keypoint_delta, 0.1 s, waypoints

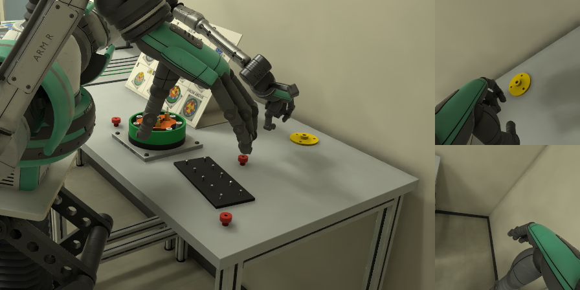R -10 255 591, 0 100 0, 100 0 1, 96, tips 15 -12 123, 21 106 124, 4 106 125, -13 107 122, -28 104 102. L 204 555 1372, 4 99 14, -65 14 -75, 24, tips 16 -19 107, 17 -72 108, 6 -44 74, -10 -40 66, -22 -39 59. Base. Camera 1469, 3 41 91, 100 -7 0

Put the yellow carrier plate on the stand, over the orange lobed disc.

R501500500499500499499501499 L566522561493498484499507466t500499499i500503500m500500500r500500499l500500500 B500500500
